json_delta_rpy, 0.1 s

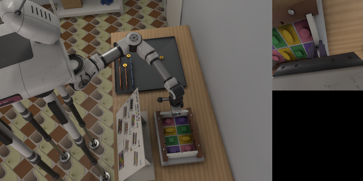R 687 -239 60, 0 0 -100, 30 96 0, 11. Base. Camera 297 -845 1336, 16 55 -82, 93 -37 -7

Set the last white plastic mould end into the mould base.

{"arm": {"position": {"x": 0.0, "y": 0.0, "z": -0.4}, "grip": 0.06}}
